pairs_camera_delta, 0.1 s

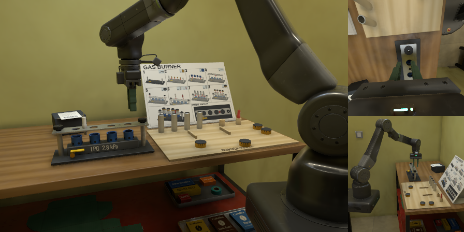R -138 -31 873, 1 97 24, 31 22 -92, 26. Base. Camera 325, -1 -97 -24

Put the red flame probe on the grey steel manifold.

position x=+49 y=-7 z=+26 rotation rx=+0.1 ry=+0.1 rz=-0.2 | base forward=+0 left=+0 turn_left=+0.0
